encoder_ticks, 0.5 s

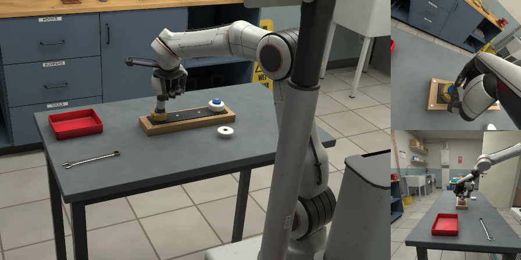R joints -17 13 98 -45 51 44, 683 129 72, -1 1 -100, 93 -36 -1, 3, tips 24 49 155, 25 84 156, 9 62 105, -14 57 94, -30 56 84. Torso joints 376. Camera -654 622 791, 79 -37 -49, -39 -92 6
1850,2196,3157,1531,2633,2543,3,24,49,155,25,84,156,9,62,105,-14,57,94,-30,56,84,376

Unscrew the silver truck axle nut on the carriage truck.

1774,2380,2900,1276,3181,2870,0,24,53,155,25,81,157,9,62,106,-14,57,93,-30,56,84,376
